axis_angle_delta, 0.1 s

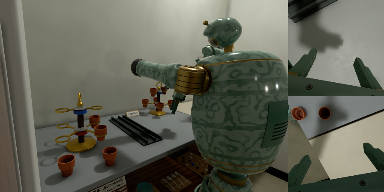R 453 -298 317, 1 0 -100, 100 0 1, 110. L 377 62 132, 13 21 -97, 83 -56 -1, 78. Base. Camera -361 701 408, 85 -49 -20, -49 -87 4

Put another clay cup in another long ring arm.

right position: 0.0 0.0 0.0; rotation: 0.98 -0.17 -0.11 0.1
left position: 0.7 -4.3 -0.2; rotation: 0.12 -0.18 -0.98 16.8
base: 0.0 0.0 0.0
